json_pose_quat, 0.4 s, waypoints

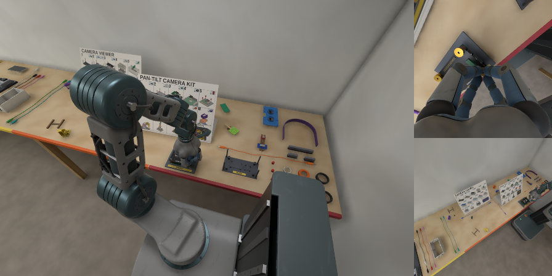R 154 -307 73, 0 0 -100, 1 100 0, 8, tips 0 -14 158, 14 0 158, 0 14 157, -15 0 158. Base. Head -74 50. Camera -39 89 751, 17 -61 -77, -96 -27 0
{"arm": {"position": [0.154, -0.307, 0.073], "rotation": [0.002, 0.004, 1.000, 0.002], "gripper": 0.008, "thumb": [0.000, -0.014, 0.158], "index": [0.014, 0.000, 0.158], "middle": [0.000, 0.014, 0.157], "ring": [-0.015, 0.000, 0.158]}, "base": [0.000, 0.000, 0.000], "head": [-1.299, 0.878]}

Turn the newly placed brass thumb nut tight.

{"arm": {"position": [0.154, -0.306, 0.075], "rotation": [0.002, 0.008, 1.000, 0.001], "gripper": 0.009, "index": [0.013, 0.000, 0.158], "ring": [-0.014, 0.000, 0.158]}}
